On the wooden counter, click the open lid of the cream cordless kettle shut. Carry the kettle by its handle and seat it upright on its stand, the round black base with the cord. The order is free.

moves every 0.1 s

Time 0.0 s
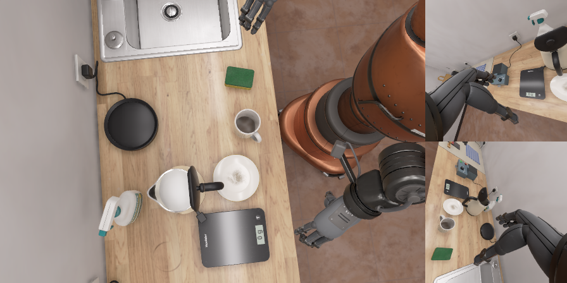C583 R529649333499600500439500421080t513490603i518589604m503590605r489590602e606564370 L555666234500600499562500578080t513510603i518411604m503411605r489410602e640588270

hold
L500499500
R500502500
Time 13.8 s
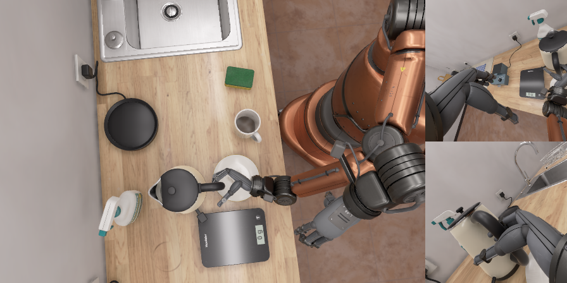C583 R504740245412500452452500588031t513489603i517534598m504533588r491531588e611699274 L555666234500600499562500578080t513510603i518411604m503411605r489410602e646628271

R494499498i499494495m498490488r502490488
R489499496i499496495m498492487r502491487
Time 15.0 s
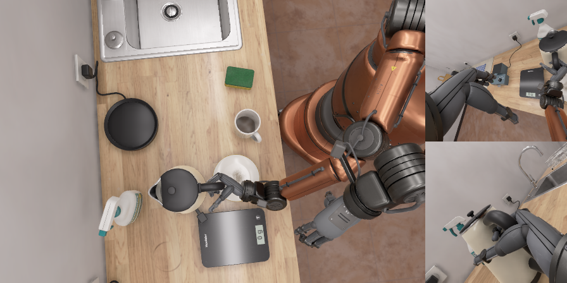C583 R498735242413486453453494588024t513489603i515525580m504528560r493523558e601705278 L555666234500600499562500578080t513510603i518411604m503411605r489410602e646628271

R504476500500500515500i500500495m500503496r499503496
R503469500500500513500i500500495m500503495r500503496
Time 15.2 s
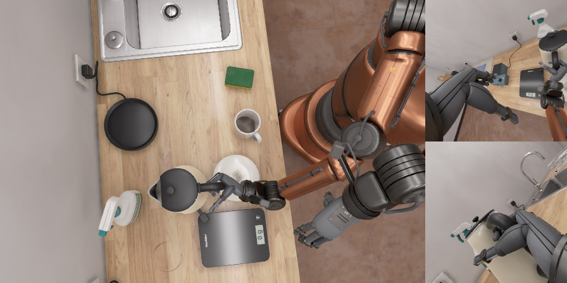C583 R499730242415477453454489588025t513489603i516524576m504529559r492525556e601707278 L554666233500600499562500578080t513510603i518411604m503411605r489410602e646628271

R503455499499500508500i500501496r500503496
R502447500i500502496m501502494r500503496
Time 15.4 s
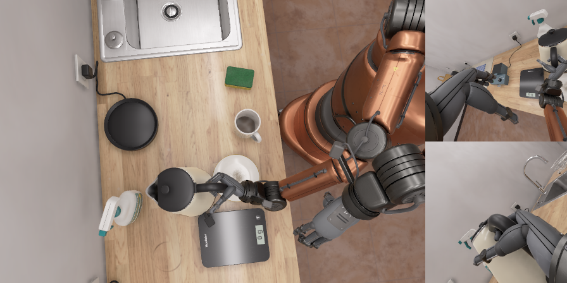C583 R499720242416473453454488588025t513489603i516525574m504530560r492527554e603703277 L554666233500600499562500578080t513510603i518411604m503411605r489410602e646628271

R502452500i499502496r500503496
R501467501i499502496r500503496
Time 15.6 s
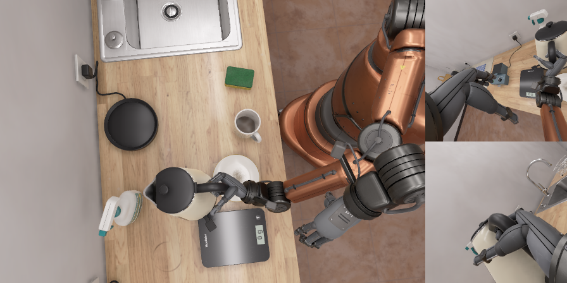C583 R499711242416473453454488588026t513489603i516526571m505530559r492528553e606695275 L555666234500600499562500578080t513510603i518411604m503411605r489410602e646628271

R500482502i498501495r500503496
hold
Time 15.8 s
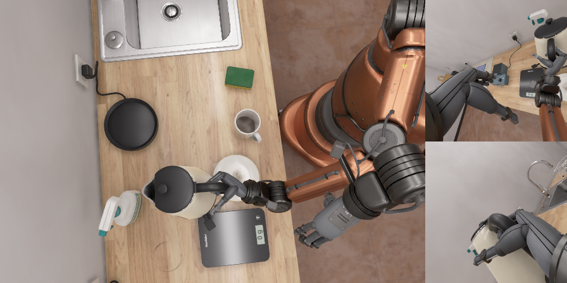C583 R499709242416474453454488588026t513489603i515527568m505530559r492528553e607693274 L554666234500600499562500578080t513510603i518411604m503411605r489410602e646628271

hold
R501497500500500502500
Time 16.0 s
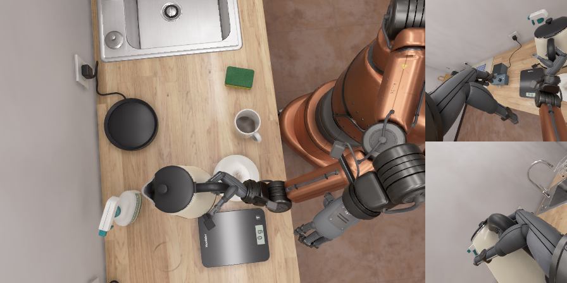C583 R499709242416473453454488588026t513489603i515527567m505530559r492528553e607692274 L554666234500600499562500578080t513510603i518411604m503411605r489410602e646628271

hold
hold
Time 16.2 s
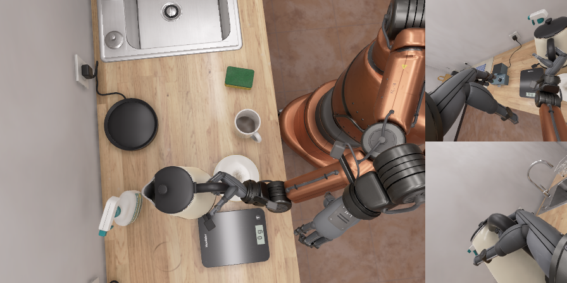C583 R499709242416473453454488588026t513489603i515527567m505530559r492528553e607693274 L554666233500600499562500578080t513510603i518411604m503411605r489410602e646628271

hold
hold
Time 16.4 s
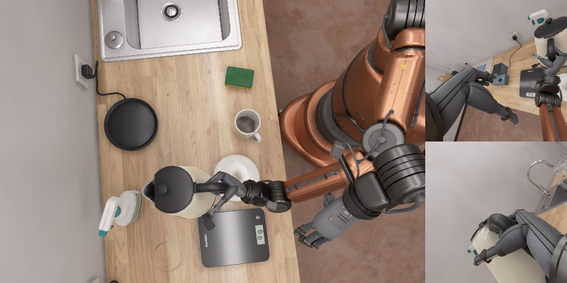C583 R499709242416473453454488588026t513489603i515527567m505530559r492528553e607693274 L554666234500600499562500578080t513510603i518411604m503411605r489410602e646628271

R502496501
hold
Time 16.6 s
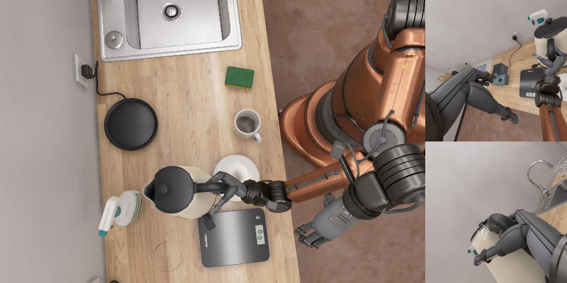C583 R499709242416473453454488588026t513489603i515527567m505530559r492528553e607693274 L554666234500600499562500578080t513510603i518411604m503411605r489410602e646628271

hold
hold
R492496511501498502500
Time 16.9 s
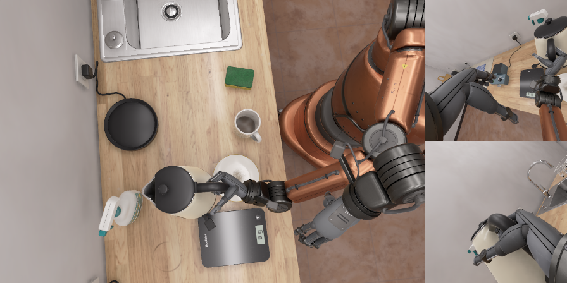C583 R499709242416473453454488588026t513489603i515527567m505530559r492528553e607693274 L554666234500600499562500578080t513510603i518411604m503411605r489410602e646628271

R483496523501495503500
R475496534501493503500
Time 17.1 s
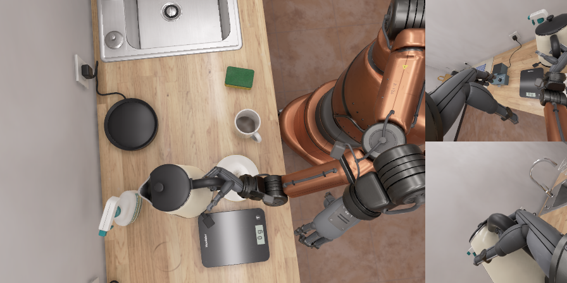C583 R496708246418472450451486586026t513489603i515526566m505530559r492528553e606693274 L555666233500600499562500578080t513510603i518411604m503411605r489410602e646628271

R470496541501492502500
R467496543500491503500e482512508
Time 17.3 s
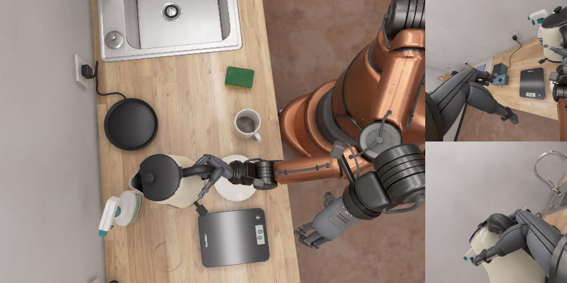C583 R489708254422472444446485583026t513489603i515526566m505530559r492529553e604696275 L554666234500600499562500578080t513510603i518411604m503411605r489410602e646628271

R467496543500491503500e473507511
R467496543500491503500r500503495e469509514
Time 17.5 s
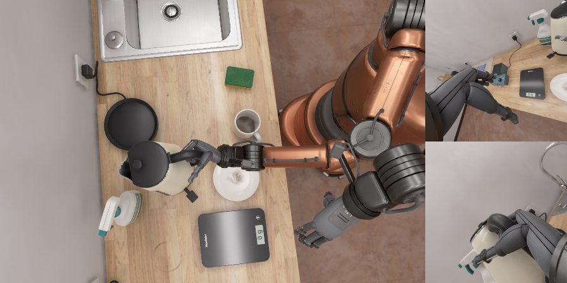C583 R481708263426471439441484579026t513489603i515526566m505530559r492529553e598698278 L554666234500600499562500578080t513510603i518411604m503411605r489410602e646628271

R468495544500491503500
R468496544501491503500r500502494
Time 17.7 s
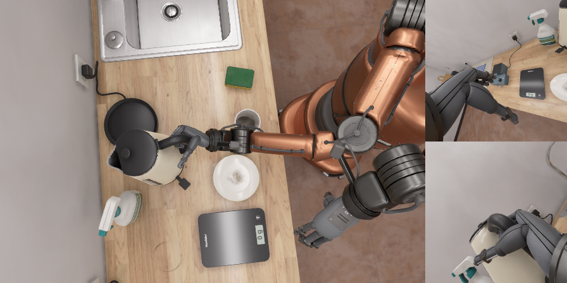C583 R474707272431470434436483575026t513489603i515526566m505530559r492529553e591700281 L554666234500600499562500578080t513510603i518411604m503411605r489410602e646628271

R468495543501491503500r500502493
R467495542500490503500r500502492
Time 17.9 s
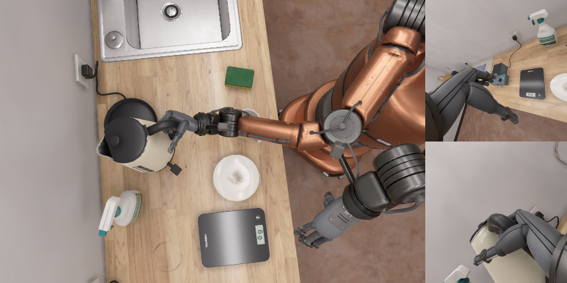C583 R466707281436470429431482570026t513489603i515526566m505530559r492529553e583703286 L554666234500600499562500578080t513510603i518411604m503411605r489410602e646628271

R467496542500490503500e460512536
R469498542500491503500e461514541
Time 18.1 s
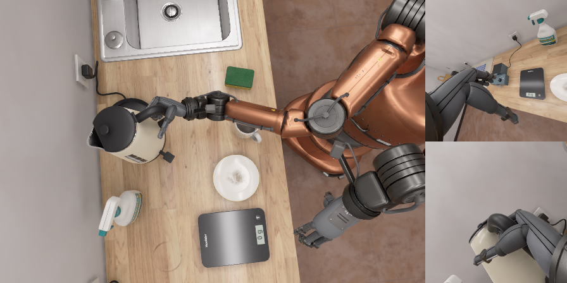C583 R459707290442470424426481565026t513489603i515526566m505530559r492528553e574705294 L554666234500600499562500578080t513510603i518411604m503411605r489410602e646628271

R471503539500492503500
R479514529499494503500
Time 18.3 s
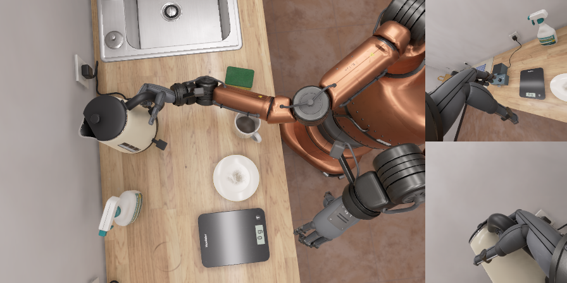C583 R452708298447469421422479560026t513489603i515526566m505530559r492528553e566708303 L554666234500600499562500578080t513510603i518411604m503411605r489410602e646628271

R488524518499496502500
R495527508
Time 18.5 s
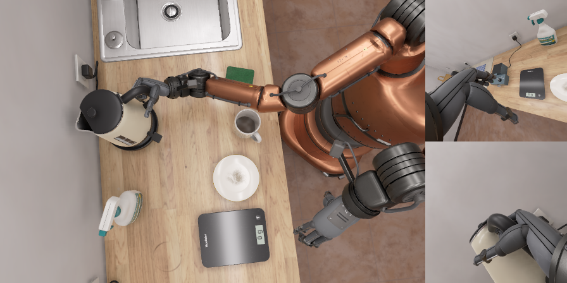C583 R449714302450469419421479557026t513489603i514526566m505530559r492528553e561711311 L554666234500600499562500578080t513510603i518411604m503411605r489410602e646628271

R500521502
R502511500
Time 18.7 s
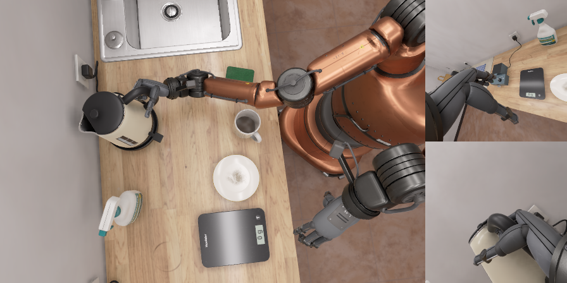C583 R448720303450469419421479557026t513489603i514526566m505530559r492528553e560714315 L554666234500600499562500578080t513510603i518411604m503411605r489410602e646628271

hold
R501496500
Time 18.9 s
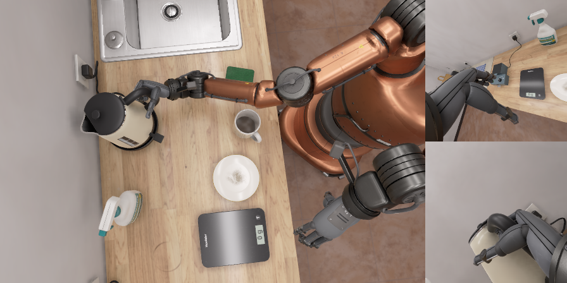C583 R448721303450469419421479557026t513489603i515526566m505530559r492528553e560714316 L554666234500600499562500578080t513510603i518411604m503411605r489410602e646628271

hold
R501497500
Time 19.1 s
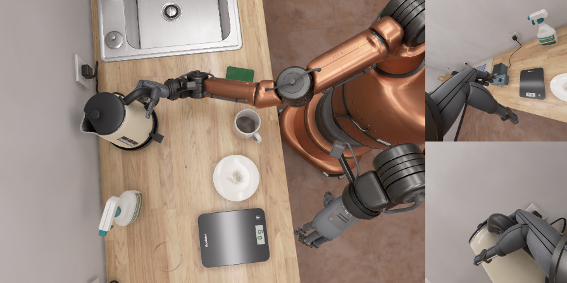C583 R448721303450469419421479557026t513489603i515526566m505530559r492528553e560714316 L554666234500600499562500578080t513510603i518411604m503411605r489410602e646628271

R498499503
R495501506
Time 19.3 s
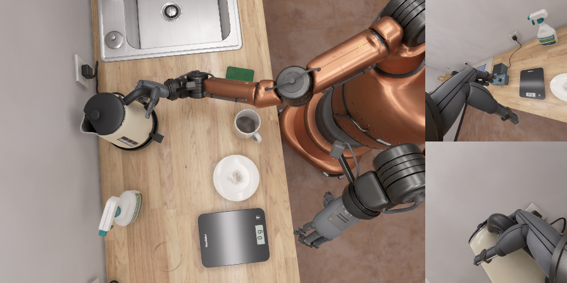C583 R448721303450468419421479557026t513489603i515526566m505530559r492528553e559714317 L554666234500600499562500578080t513510603i518411604m503411605r489410602e646628271

R497503505
R500506502500500500500
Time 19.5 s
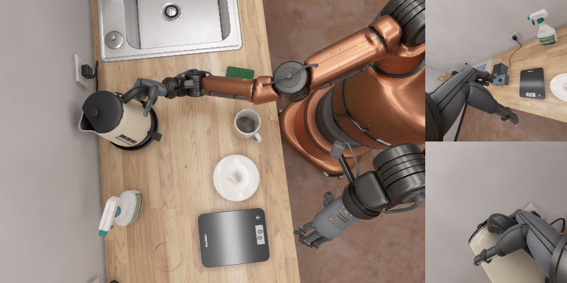C583 R446723305450468419421479557026t513489603i515526566m505530559r492528553e558715320 L554666234500600499562500578080t513510603i518411604m503411605r489410602e646628271

R503507500501500499500
R505506499501499498500
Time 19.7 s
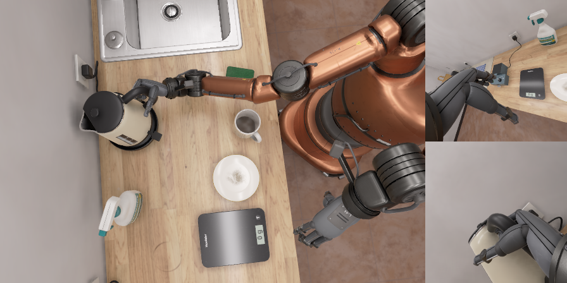C583 R446724305450469419421480557026t513489603i514526565m505530559r492528553e558716320 L554666234500600499562500578080t513510603i518411604m503411605r489410602e646628271

R505507500501499496500
R503508501502500495500i500501499r500503497e507504490
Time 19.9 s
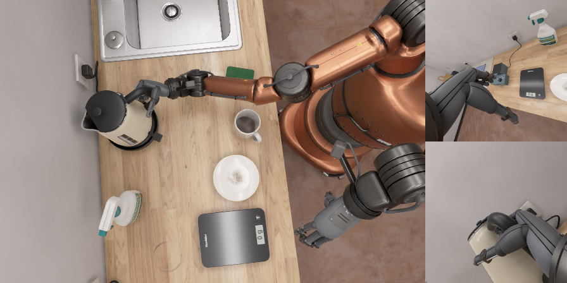C583 R448726305450471418419481556026t513489603i514526566m505530558r492528552e559716319 L555666234500600499562500578080t513510603i518411604m503411605r489410602e646628271

R503508501502500495500i501501498
R503509501502500495500t500501500r499504497
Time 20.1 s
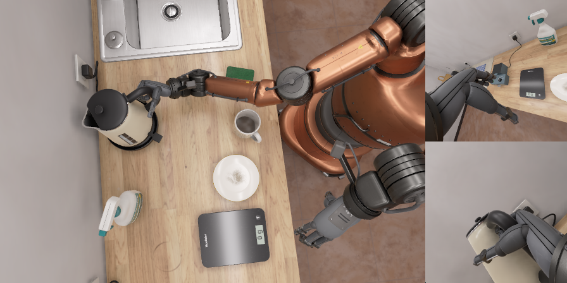C583 R448728305449475418419483556027t513489603i514527565m505531557r492529553e560717317 L555666234500600499562500578080t513510603i518411604m503411605r489410602e646628271

R503508502502500495500m500501496r499503496
R503508501502500495500i500500499r499503495
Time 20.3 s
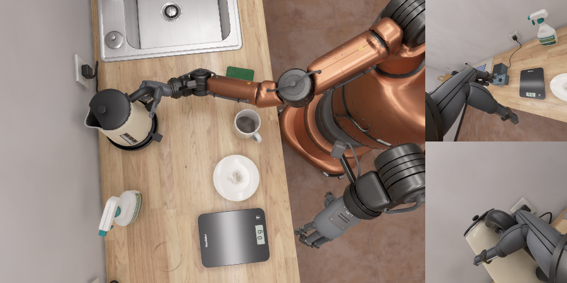C583 R449730305448478417418485555027t513489603i515527564m505531556r492530553e561718315 L555666234500600499562500578080t513510603i518411604m503411605r489410602e646628271

R501504501r500502493
R500502501
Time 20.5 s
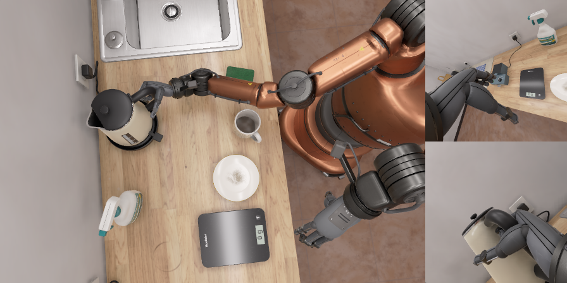C583 R449731305448479417418486555027t513489603i515527563m505531556r492530553e562718315 L555666234500600499562500578080t513510603i518411604m503411605r489410602e646628271

R500501501500500499500
Rr500503495
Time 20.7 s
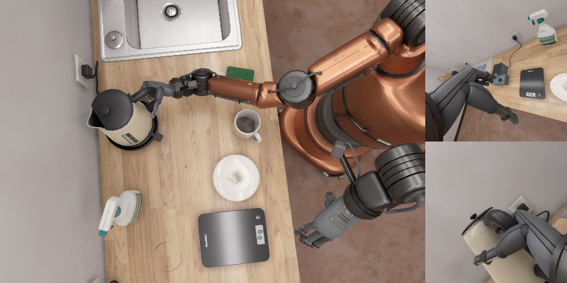C583 R449732305448479417418486555027t513489603i515527563m505531556r492530552e562718315 L555666234500600499562500578080t513510603i518411604m503411605r489410602e646628271

Ri501499506m500498506r500498505
Rm500501510r500501510
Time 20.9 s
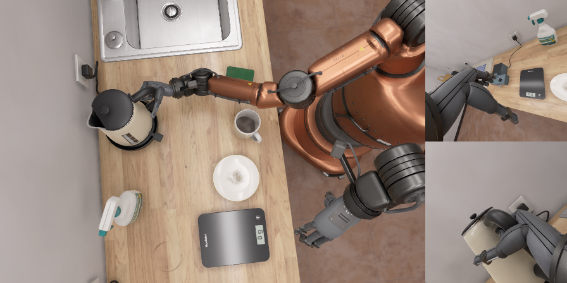C583 R449732305448480417418486555027t513489603i515527564m505531557r492530553e562718315 L555666234500600499562500578080t513510603i518411604m503411605r489410602e646628271

Ri501500506m500502511
Ri501500506m500503511r500503511
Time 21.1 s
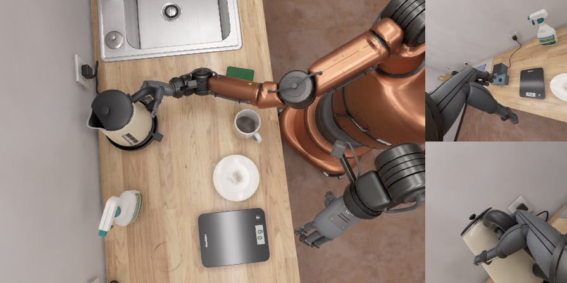C583 R449732305448480417418486555026t513489603i516526569m505531565r492530561e562718315 L555666234500600499562500578080t513510603i518411604m503411605r489410602e646628271

Ri500500506m500499506r500499506
R500499500i500500505m500497503r500497504
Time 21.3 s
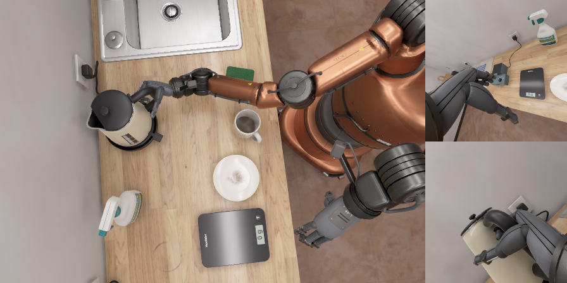C583 R449732305448480417418486555027t513490603i516526573m505532570r492531566e562718315 L555666234500600499562500578080t513510603i518411604m503411605r489410602e646628271

Ri500500505m500496503r500496503
Ri500500505m500497503r500497503
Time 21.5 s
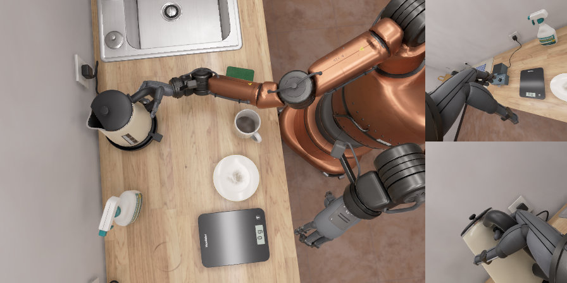C583 R449732305448480417418486555025t513490603i516526577m505529572r492528568e562718315 L555666234500600499562500578080t513510603i518411604m503411605r489410602e646628271

Rm500498504r500498504
Rm500499505r500499505
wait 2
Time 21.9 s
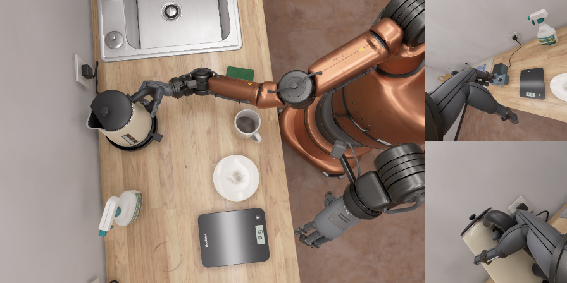C583 R449732305448480417418487555024t513490603i516526580m505527577r492526573e562718315 L555666234500600499562500578080t513510603i518411604m503411605r489410602e646628271

R503501505502499494500t501510502i502535525m498527524r498528525e501491492
R506503510504499489500t501502501i501559526m498560528r498563529e501484486
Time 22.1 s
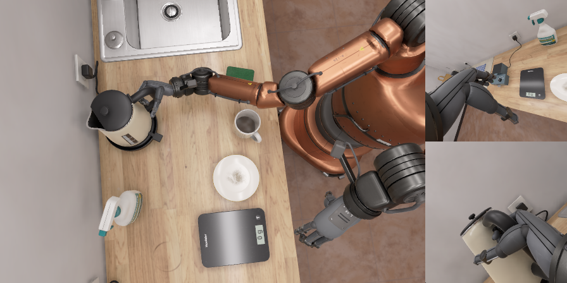C583 R450732306448483417417489554026t513492603i517531587m505531584r492530580e562716313 L555666234500600499562500578080t513510603i518411604m503411605r489410602e646628271

R506503511505500488500t500499500i501556518e499481487
R504504509505500489500t499495499i500536500e499482491
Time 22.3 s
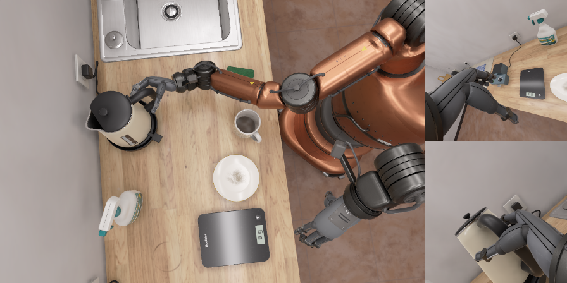C583 R451733309446491416416494554070t514493604i518577607m503575607r490575605e562712310 L555666234500600499562500578080t513510603i518411604m503411605r489410602e646628271

R502503505504499491500m500515499r500517497e499485494
R502502504503499493500r500505499e497488497
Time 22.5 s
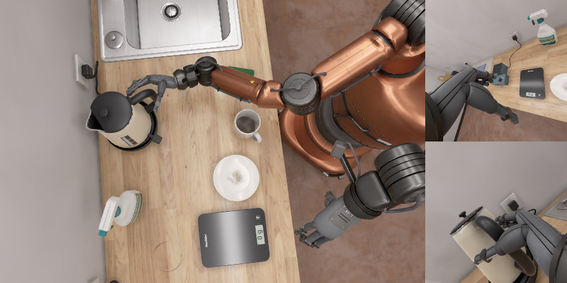C583 R451734310447497415415498553080t513490604i518586605m503587606r490589603e562709309 L555666234500600499562500578080t513510603i518411604m503411605r489410602e646628271

R503501505t500499500r500501499e498491499
R504498507e498493500
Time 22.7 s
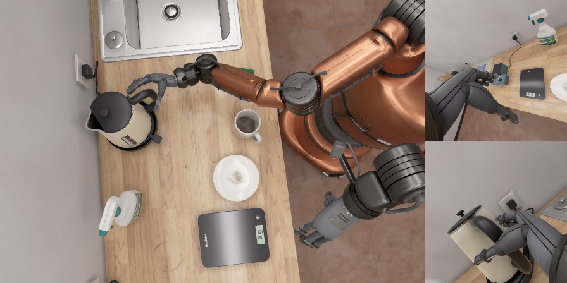C583 R452735311447500415415500553080t512490603i518588605m503590606r490591602e561707309 L555666234500600499562500578080t513510603i518411604m503411605r489410602e646628271

R509496514e499490498
R514490522e497484498
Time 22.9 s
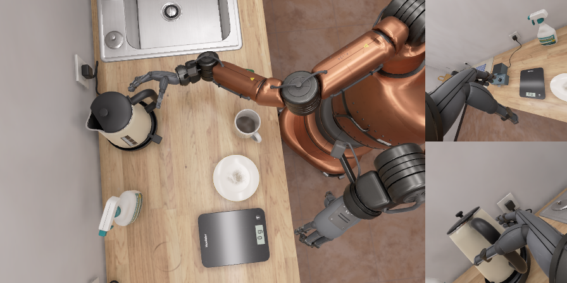C583 R453734313447500415415500553080t513489603i518588605m503590606r490590602e561705308 L555666234500600499562500578080t513510603i518411604m503411605r489410602e646628271

R519480528e498477496
R520469531e495465499
